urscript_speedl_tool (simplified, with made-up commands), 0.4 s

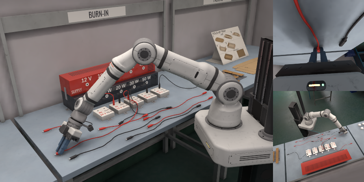R -368 691 977, -50 76 -41, 64 0 -77, 11. Base. Camera 708, -1 39 92, 100 4 0

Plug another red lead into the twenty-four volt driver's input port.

speedl(in_tool([-0.052, -0.040, -0.171, 0.10, 0.23, -0.52]), a=5)
rq_move(254)
set_base([0.000, 0.000, 0.000])
